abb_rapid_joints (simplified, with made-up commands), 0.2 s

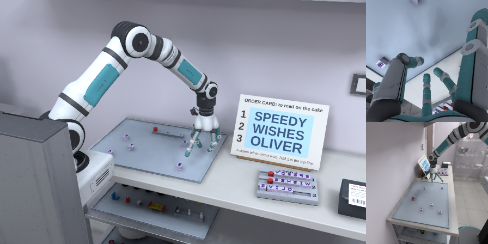R joints 28 44 90 0 46 64, 582 -280 63, 0 0 -100, -3 -100 0, 32, tips 0 -24 147, 110 -36 132, 14 19 147, -14 19 147, -113 -37 129. Torso joints 750. Base. Camera -716 -707 860, 83 34 -45, 37 -93 -2
MoveAbsJ [28.2,43.5,90.0,-0.2,46.5,63.9], v10, fine, tool0;
g_MoveTo 31.9;
Set_thumb [0.0,-24.1,146.5];
Set_index [110.3,-35.8,131.6];
Set_middle [14.0,19.0,146.6];
Set_ring [-14.4,19.4,146.6];
Set_little [-112.6,-36.7,129.2];
Set_torso [749.9];
Set_base [0.0,0.0,0.0];

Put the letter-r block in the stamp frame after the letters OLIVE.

MoveAbsJ [22.6,44.1,88.9,-0.1,47.1,90.0], v300, fine, tool0;
g_MoveTo 32.6;
Set_thumb [0.0,-24.5,146.4];
Set_index [113.6,-36.9,128.2];
Set_middle [14.3,19.2,146.8];
Set_ring [-14.7,19.8,146.5];
Set_little [-112.7,-36.7,129.1];
